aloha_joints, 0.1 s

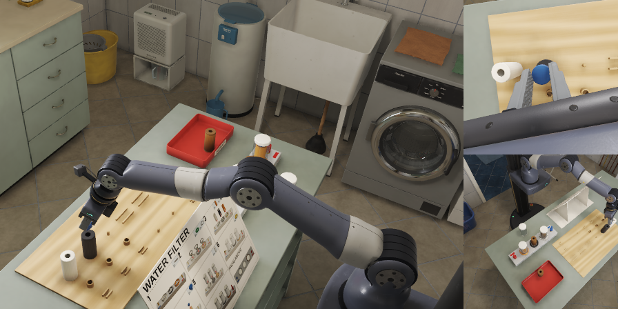R joints -11 74 23 0 59 0, 809 152 150, 40 8 -91, 20 -98 0, 25. Torso joints 592. Base. Camera 155 884 1198, 27 -72 -64, -90 -43 10
[-0.198, 1.293, 0.398, 0.004, 1.032, 0.000, 0.23, 0.592, 0.000, 0.000, 0.000]

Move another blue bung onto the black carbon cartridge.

[-0.196, 1.295, 0.394, 0.005, 1.036, -0.002, 0.00, 0.592, 0.000, 0.000, 0.000]
